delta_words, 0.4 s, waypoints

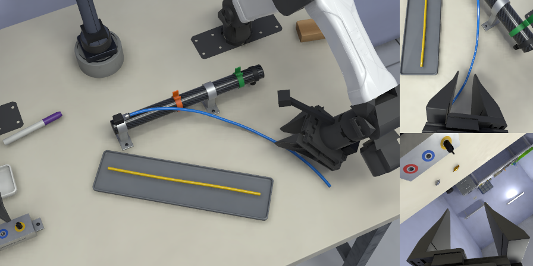R -371 978 403, 59 39 -70, 80 -42 43, 75. L 140 1050 621, -53 83 17, 36 3 93, 33. Camera 1101, -2 86 51, 100 2 0

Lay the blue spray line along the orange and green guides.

R right 0 L left 10 down 22 away 17 tipaway 3 tipleft 2 close 6
